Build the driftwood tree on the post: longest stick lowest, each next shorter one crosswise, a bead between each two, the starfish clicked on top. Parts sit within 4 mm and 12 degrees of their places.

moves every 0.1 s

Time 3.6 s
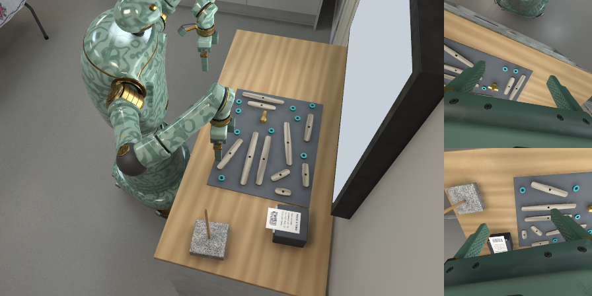C557 R498738412499600500510500600110e438707378 L485739512501600499509501600110e488681585

hold
R494503501
R487510501500501500500
R477518502500503500500 L499499500
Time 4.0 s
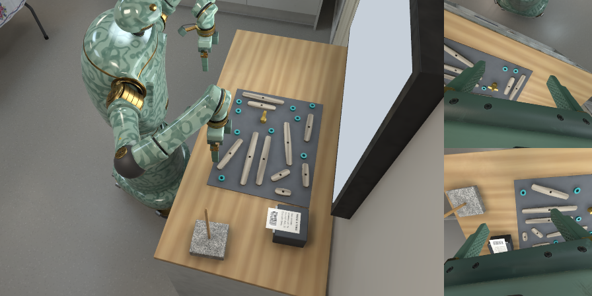C557 R494741412499600500511500599110e436709377 L485739512500600499509501600110e488681585

R467526503500504500500
R462529503500504500500
R461530503500504500500
R466527503500503500500
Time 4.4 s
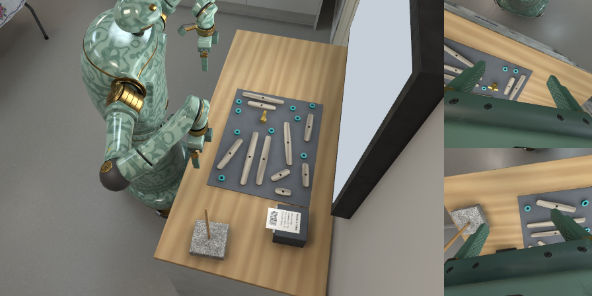C557 R480752413500600500516500599110e424719373 L485739512500600499509501600110e488681585

R473521502500503501500
R484512502
R493505501
hold
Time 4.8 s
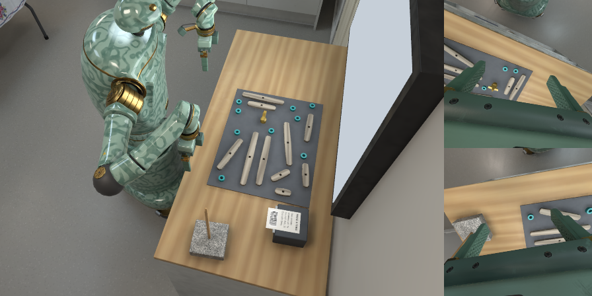C557 R473759414499600500519500598110e418724372 L485739512500600499509501600110e488681585

hold
hold
R500502500 L500503500
R501509500e502512499 L501509500e498502500
R501517500e505523499 L501517500500500501500e498507499
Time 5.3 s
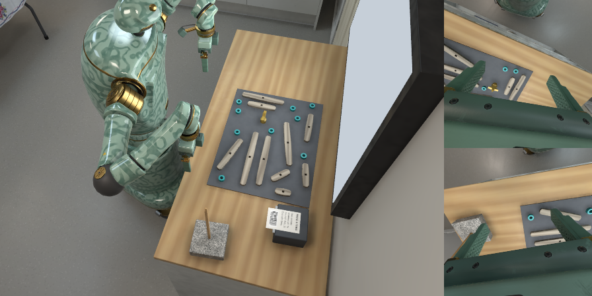C557 R473760414499600500519500598110e418726372 L485741512501600499509501600110e487682584

R501524500501500501500e505529499 L501524500e501514499
R501528501e502528499 L501528500e504517499
R500527500e501526499 L500527501e505517499
R499522500e501523499 L499521501e504516499
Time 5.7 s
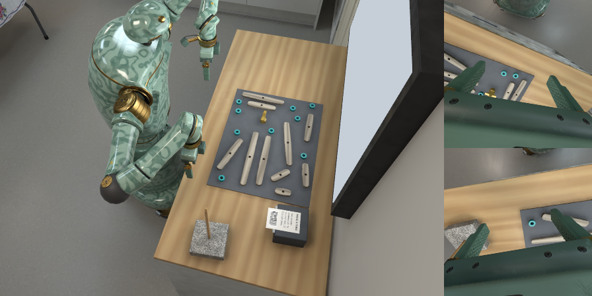C557 R473772414498600501519500598110e419738371 L486752512500600499509501600110e489689584

R500518500e502521499 L499517500e503515500
R499518501e501520499 L499518500e503515499
R499518500e499518500 L499518500e503515499
R498515500e498514500 L498515500e501513500
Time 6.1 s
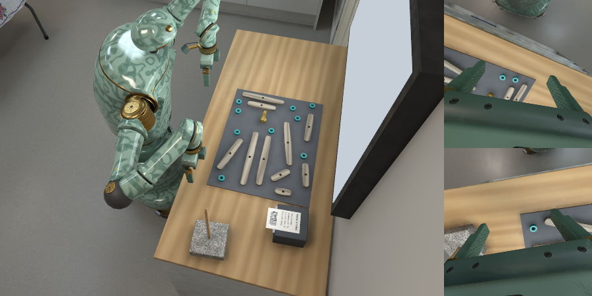C557 R473780414498600501519499598110e420747371 L485760512500600499509501600110e490695584

R498508501500500499500e496505501 L497508500500500499500e499509500
Re495496501 Le498503501
L498498501
R499499500
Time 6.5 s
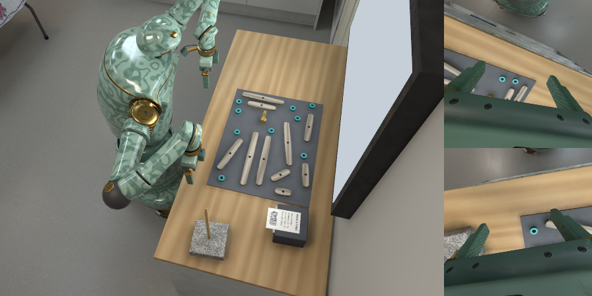C557 R473782414499600501519500598110e418747372 L485762512501600499509501600110e489697584

hold
hold
hold
L501500498499501500500
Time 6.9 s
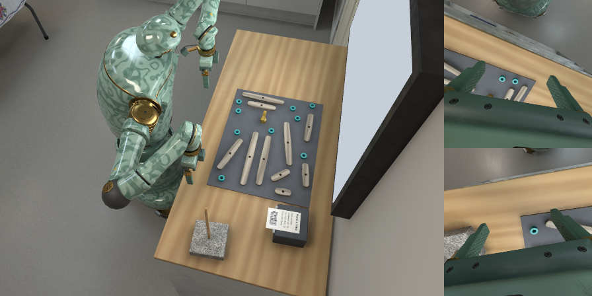C557 R473782414499600501519499598110e418747372 L485762512501600499509500600110e490697584

L504501495497502499500
L507501492494503498500e502503503
L509501489492505497500e501502504
L512500486491507496500e503504504
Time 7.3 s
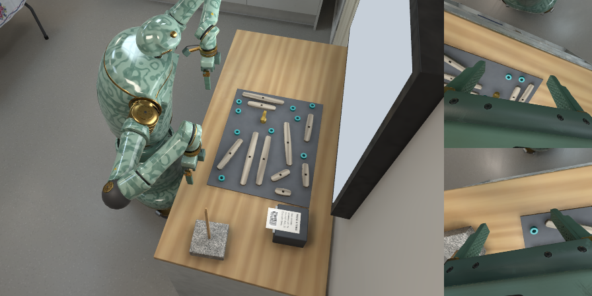C557 R473782414499600501519499598110e418747372 L487763509503600492514508599110e490698585

L515499482489508495500e504505505
L518498479486510493500e505507507
L521496477484512491500e505508509
L523493474482514489500e506510510
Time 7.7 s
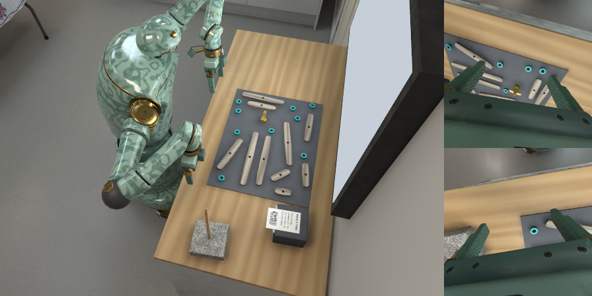C557 R473782414499600501519499598110e418747372 L494762501509597475527522594110e493701587

L525489472481516486500e506510510
L526485471480518483500e506511511
L526481471479520480500e507513511
L525477472479521477500e507514512
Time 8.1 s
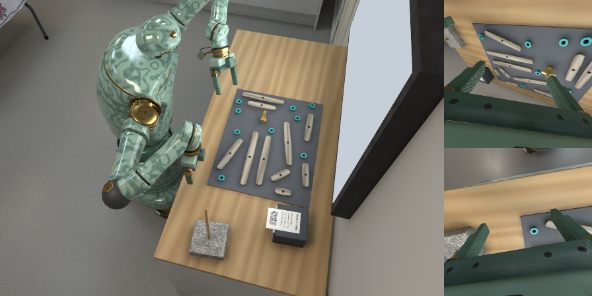C557 R473782414499600501519499598110e418747372 L506756487519580443559537572110e496706591

L523473474478522474500e506514513
L520469477478524470500e506516514
L515465481478524466500e505516514
L511461487479524463500e505518516
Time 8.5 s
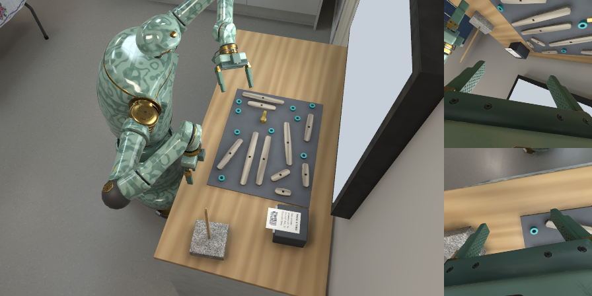C557 R473782414499600501519499598110e418747372 L515743477522548415591521536110e498712596

L507458494479523460500e504519518
L502458503479521457500e504523519
L497462510480520455500
L493466518481518453500
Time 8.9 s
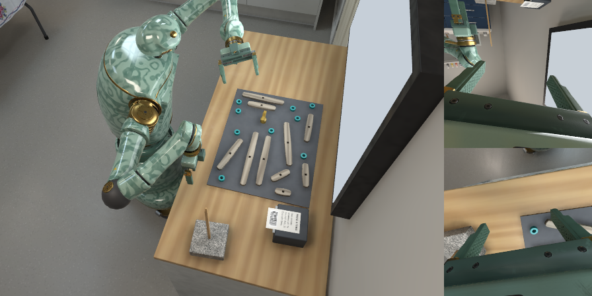C557 R473782414499600501519499598110e418747372 L516728477513515402596475509110e499719604

L491469525481515452500
Re500500500 L490473533482512451500e498531525
L490481538484509450500e494529525
L491489542487507449500e490528527
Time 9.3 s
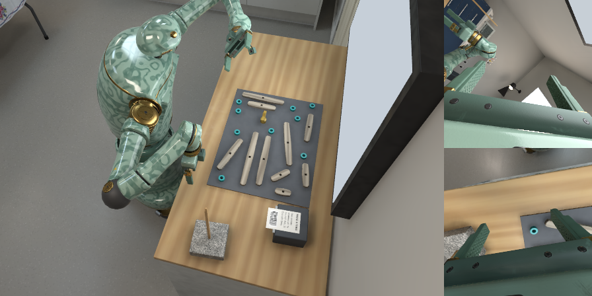C557 R473782414499600501519499598110e418747372 L512716491489485402550414508110e497731614

L493496544490504450500
L496506545493501451500
L499516545496500452500e482524525
L502524544500500454500e482523522
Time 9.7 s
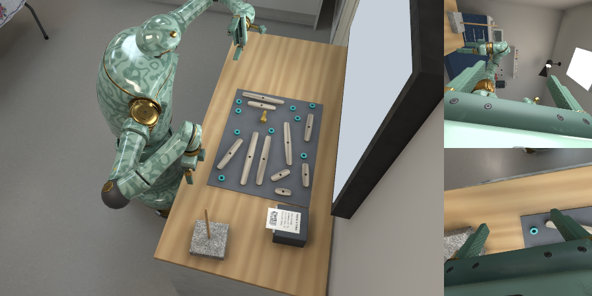C557 R473782414499600501519499598110e418747372 L510718510476488404480404517110e491741626

L505531543504499456500e479520522
L507536542508498459500e477514520
L510539542511498462500e477513518
L513541543514498466500e477511516
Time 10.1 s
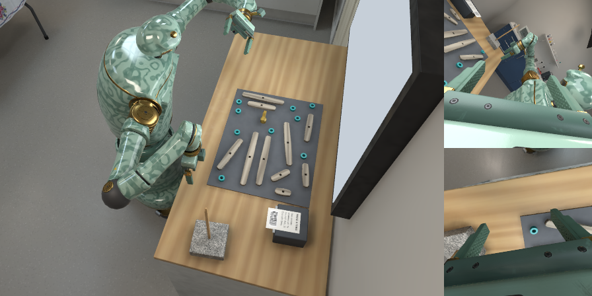C557 R473782414499600501519499598110e418747372 L514733528478512403427432508110e481748634

L515541544516498470500e478510514
L515539545517498474500e479508512
L514537545518498477500e480505510
L512534545519498480500e480502509
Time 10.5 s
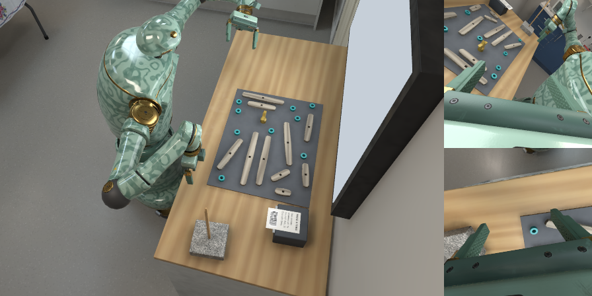C557 R473782414499600501519499598110e418747372 L520750547492540409407465493110e471751640

L511530544519499484500e482502508
L510527542517499487500e485502506
L508523539516498489500e484501506
L505519536515498491500e485500505
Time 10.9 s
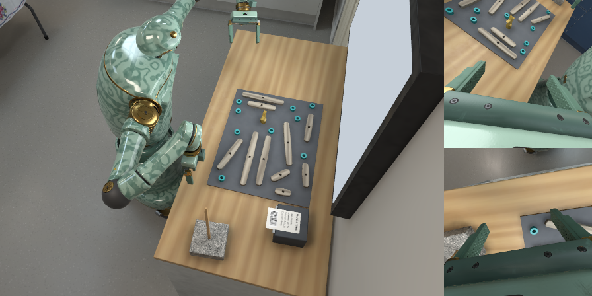C557 R473782414499600501519499598110e418747372 L525762564505562421402488485110e464752643

L503515531513499494500e488501504
L503512525510499496500
L502508520508499497500
L501505514506499498500
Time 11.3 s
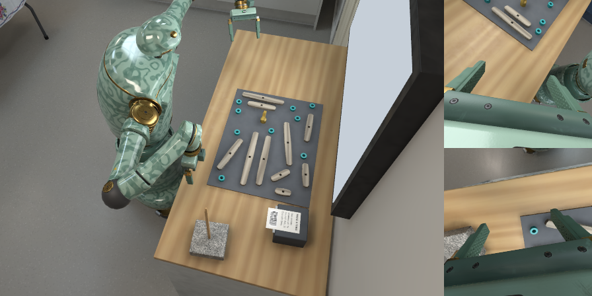C557 R473782414499600501519499598110e418747372 L526768576511572432402498482110e459752645

L500502508
hold
L500500501501500500500
hold
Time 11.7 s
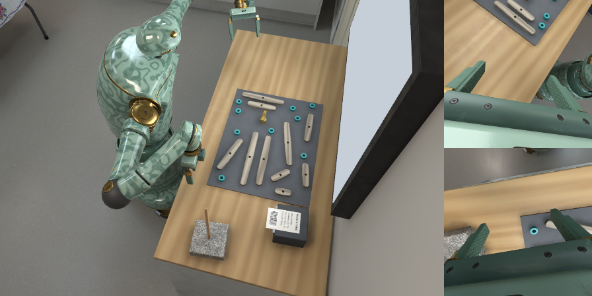C557 R473782414499600501519499598110e418747372 L526768578512574434402500481110e459752645

hold
hold
hold
B500497498
B501490492
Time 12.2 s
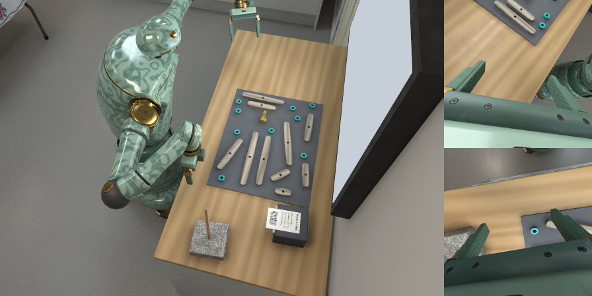C557 R472782413499600501519500598110e417747371 L527768577512574434402500482110e459752644

B503479484
R500501498500500500500 L499499497 B504467476
R500501497 B504457469
L499499498 B504449462
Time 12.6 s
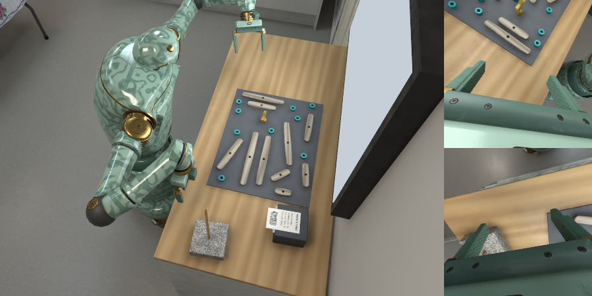C557 R464782392499600500527500596110e408747357 L531768551507574434401500489110e468752627

B505442457
B505437453
B505434451
B505433450
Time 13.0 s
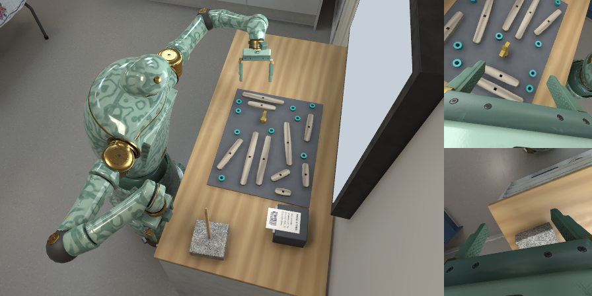C557 R445782357499600501540500592110e386747331 L534768505497575433400500504110e482752590

B505434451
B505437453
B505442457
B505450463
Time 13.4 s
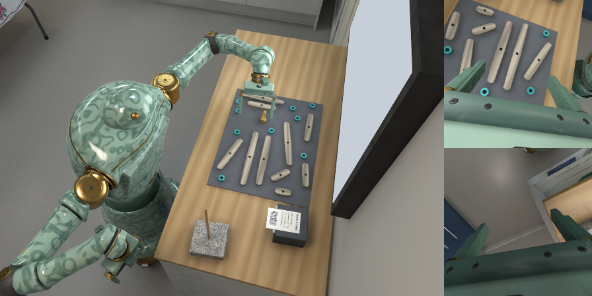C557 R423782325499600501552499585110e359747307 L531768460489575435401500517110e490752551

B504459470
B503469477
B502480485
L500500502499500500500 B501491493
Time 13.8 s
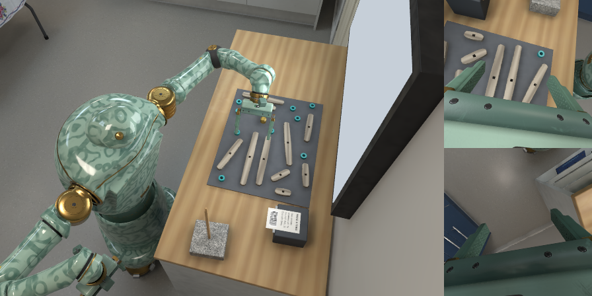C557 R411782312499600501557499582110e345747297 L527768440485575435403500523110e493752530

hold
hold
hold
hold
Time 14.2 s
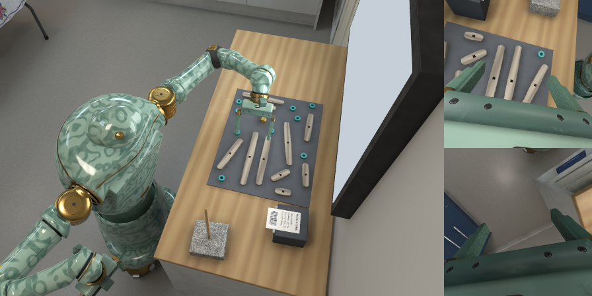C557 R411782313499600501557500582110e344747296 L527768440485574435403500523110e493752529

hold
hold
hold
hold
L499515498498500500460
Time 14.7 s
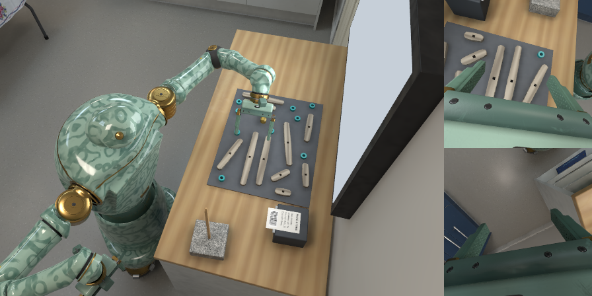C557 R411782313499600501557500582110e344747296 L527768440485574435403500523110e493752529

L498531496495501501460
L496542495493502502460
L497546495492502502470
L497541497493501501500
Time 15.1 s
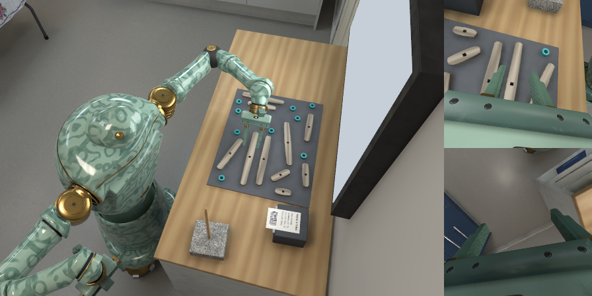C557 R411782313499600501557500582110e344747296 L526785438481568429403500525040e489754532

L498530500495500501500
L499515501
L500505500
hold
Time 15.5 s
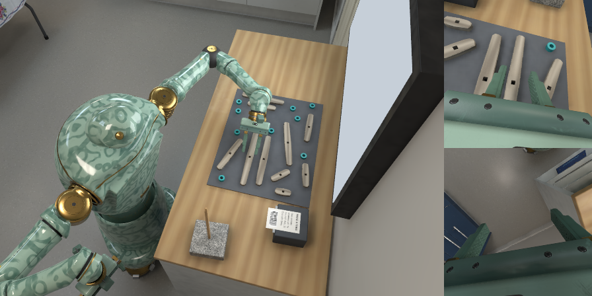C557 R411782313499600501557500582110e344747296 L526793438481564426403500525040e488755533

hold
hold
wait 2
L499498500
hold
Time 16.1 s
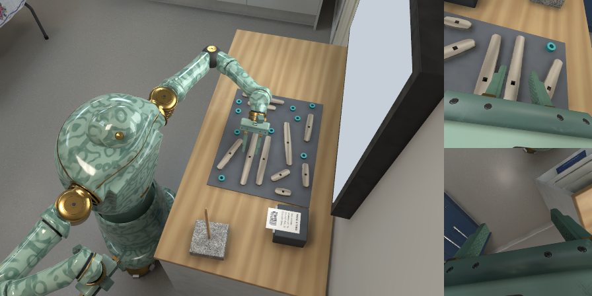C557 R411782313499600501557500582110e344747296 L526793438481564426403500525040e489755533

hold
hold
L501512501
L501524501500501500500
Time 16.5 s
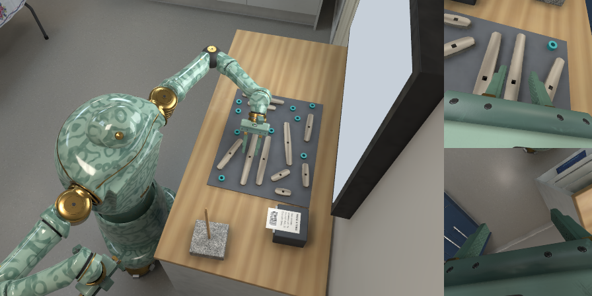C557 R411782313499600501557500582110e344747296 L526796438481564426403500525040e489755533

L501526501
L500520500
L499511500
hold
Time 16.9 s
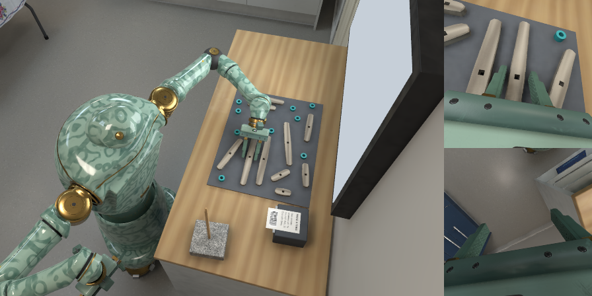C557 R411782313499600501557500582110e344747296 L527803438480564426403500526040e490757532

hold
hold
L500500501500500500460
hold
L499500500
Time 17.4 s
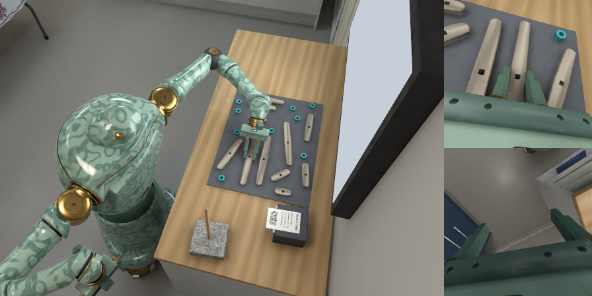C557 R411782313499600501557500582110e344747296 L527804438480564426403500526027e490757532

hold
hold
hold
L499486499
L499470498
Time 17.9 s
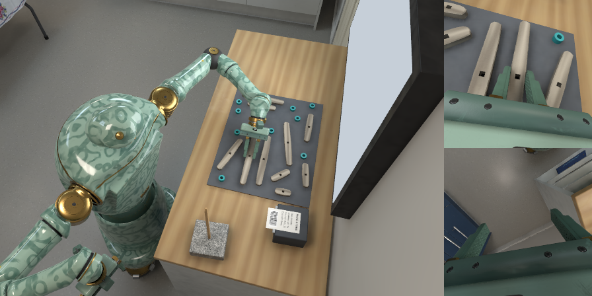C557 R412782313499600501557500582110e344747296 L527800438480564426403500526027e489756532

L497456494
L494450490500499500500
L490449483
L486451477499499500500
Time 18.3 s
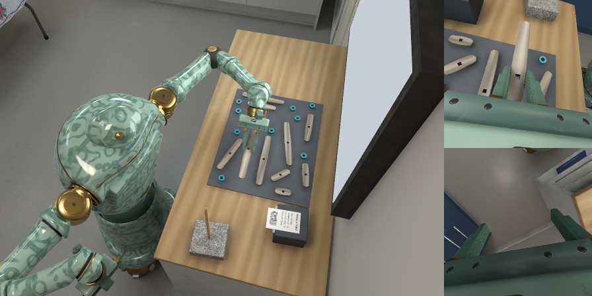C557 R411782313499600501557500582110e344747296 L523779432481565426403500525027e490754531

L483455472499499500500
L481458469499499500500e519495484
L480460467500499500500
L479460466500498500500
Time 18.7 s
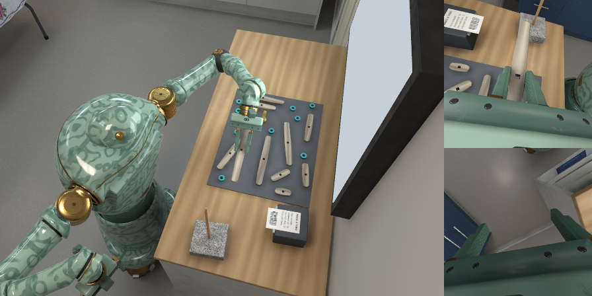C557 R411782313499600501557500582110e344747296 L515762419482565426403500523027e498752524

L478461466
L479461466499499500500
L479460466499499500500
L479460466499498500500
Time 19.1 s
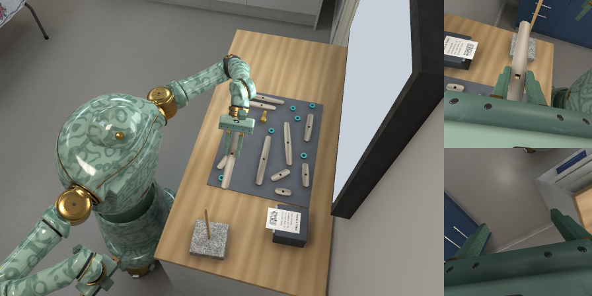C557 R411782313499600501557500582110e344747296 L506745404484565426402500521027e509747510

L479460466
L479461466499499500500
L477465464499499500500
L475470461499498500500e505469459
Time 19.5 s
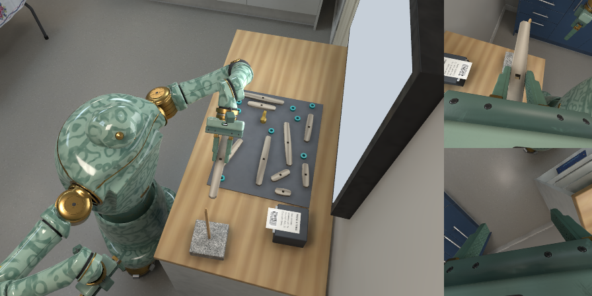C557 R411782313499600501557500582110e344747296 L496729389485565425402500519027e516736492

L473479458e502472457
L472488456500499499500
L473497457
L476503462499499500500
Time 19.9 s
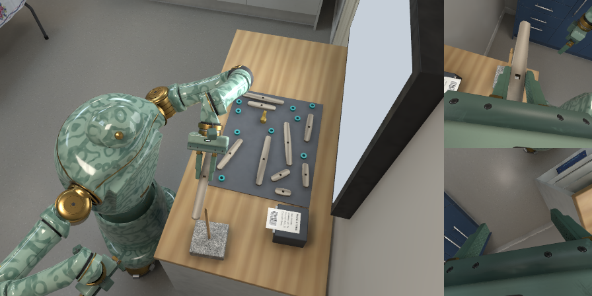C557 R411782313499600501557500582110e344747296 L484725371487565425402500518027e516726473

L482509473
L489511484
L495508493
hold
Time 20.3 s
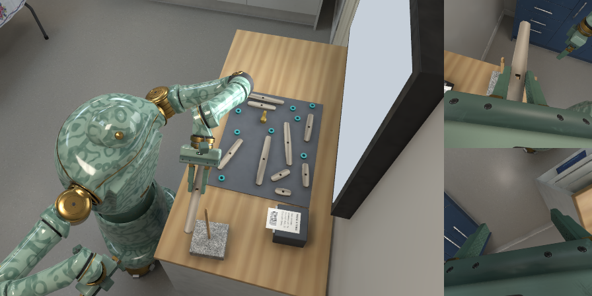C557 R411782313499600501557500582110e344747296 L480729364487564425401500517027e516725465

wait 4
L500500501
hold
hold
hold
L507502488
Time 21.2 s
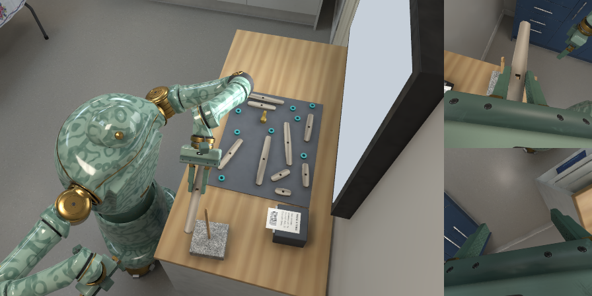C557 R411782313499600501557500582110e344747296 L481729364487564425401500517027e516726465

L515503476
L517503472
L513502478
L507501489
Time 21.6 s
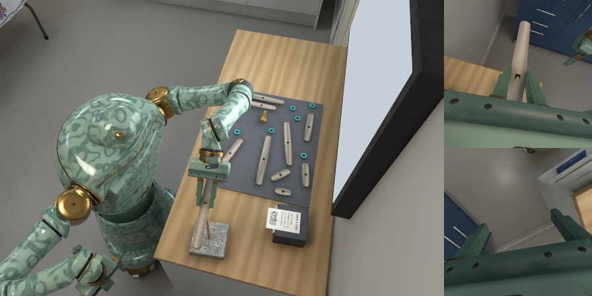C557 R411782313499600501557500582110e344747296 L487731354487565425402500517027e515727457

L502500497
hold
hold
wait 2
L499502499
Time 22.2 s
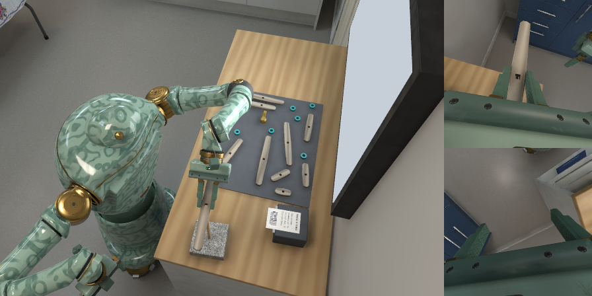C557 R411782313499600501557500582110e344747296 L487731353487564425401500517027e515727457

L498505498
L498509498500501500500
L498511500
L499509501
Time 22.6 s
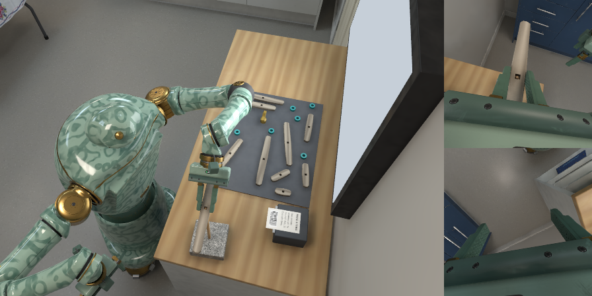C557 R411782313499600501557500582110e344747296 L487735353486564425402500518027e516729456

hold
L500500500
L500501500
L500502500
L500503500
L500504500
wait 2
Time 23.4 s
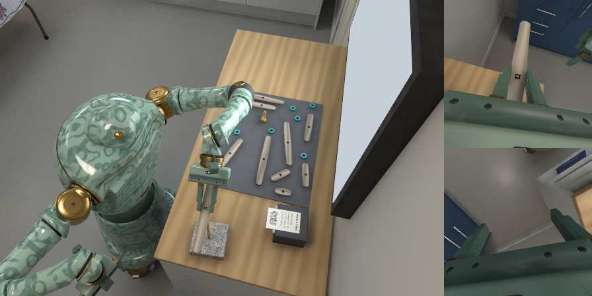C557 R411782313499600501557500582110e344747296 L487735353486564424402500518027e516730457

L500501500
L500499500
hold
hold
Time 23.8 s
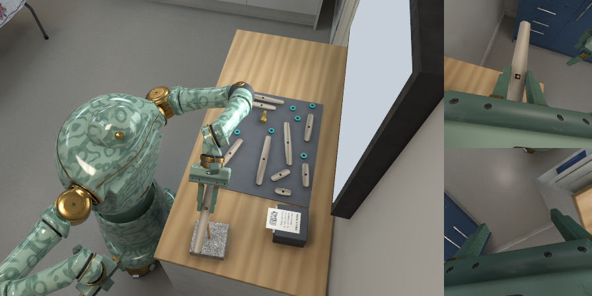C557 R411782313499600501557500582110e344747296 L487735352486565425402500518027e516730457

L499500501
hold
L500501500
L500501500
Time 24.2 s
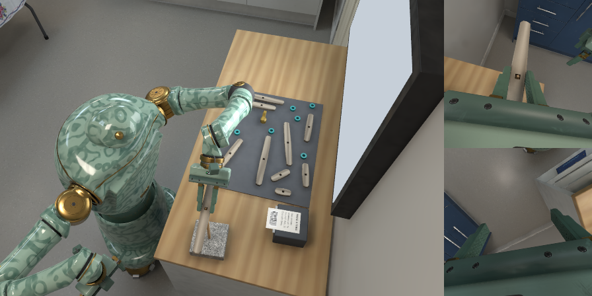C557 R411782313499600501557500582110e344747296 L487736352486564425402500518027e516730457

hold
L499500501
hold
hold
L500517501
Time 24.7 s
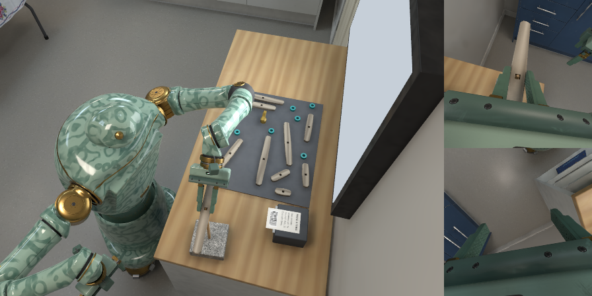C557 R411782313499600501557500582110e344747296 L487736353486564425402500518027e516730457

L500535501
L499548501
L499553501
L499555501
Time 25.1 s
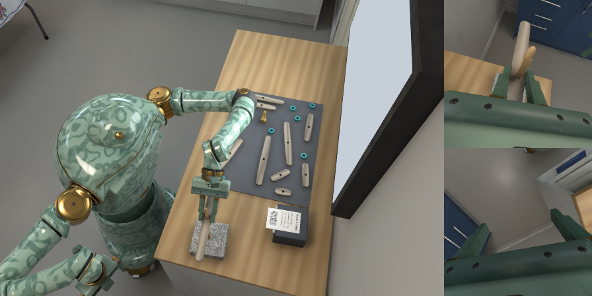C557 R411782313499600501557500582110e344747296 L487758352487564425402500518027e519741459

L499556501
L498557501
L498555501
L498551501
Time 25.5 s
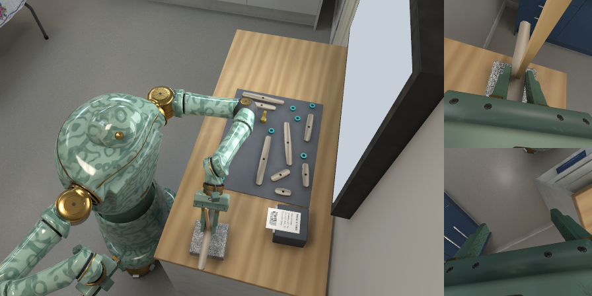C557 R412782313499600501557500582110e344747296 L487781352487564424401501517027e520755461

L498545502e499524503
L497535502e499517502
L497524502
L497512502
